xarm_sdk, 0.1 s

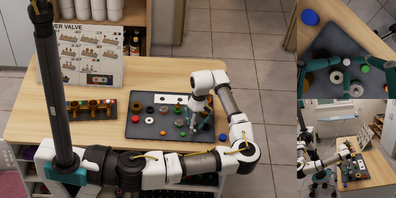R 499 -376 39, 0 0 -100, -34 94 0, 30, tips 0 -22 200, 18 11 200, -19 11 200. Base. Camera -690 -415 1495, 66 14 -74, 21 -98 1
arm.set_servo_cartesian([498.7, -375.8, 39.2, -179.9, 0.0, -160.3])
arm.set_gripper_position(148)
arm.move_thumb(0.0, -21.8, 199.8)
arm.move_index(18.2, 11.1, 199.9)
arm.move_middle(-18.8, 10.9, 199.5)
base.move(0.0, 0.0, 0.0)

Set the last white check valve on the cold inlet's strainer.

arm.set_servo_cartesian([498.5, -376.2, 23.4, -179.9, -0.1, -160.3])
arm.set_gripper_position(150)
arm.move_thumb(0.0, -22.0, 199.9)
arm.move_index(18.4, 11.4, 200.0)
arm.move_middle(-19.4, 10.7, 199.8)
base.move(0.1, -0.2, 0.0)
